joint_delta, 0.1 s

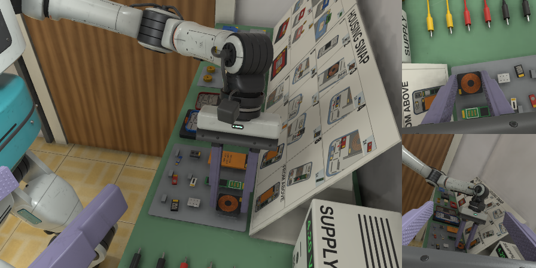R joints 15 49 19 115 -52 76 -59, 402 -205 303, 24 97 -7, 93 -21 29, 128. L joints 69 16 -59 74 -104 92 -39, 541 15 41, 0 -34 -94, -100 0 0, 43. Torso joints 281. Camera 564 -354 533, -15 73 -67, 98 20 0

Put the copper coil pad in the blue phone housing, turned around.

L497509502518494498536497
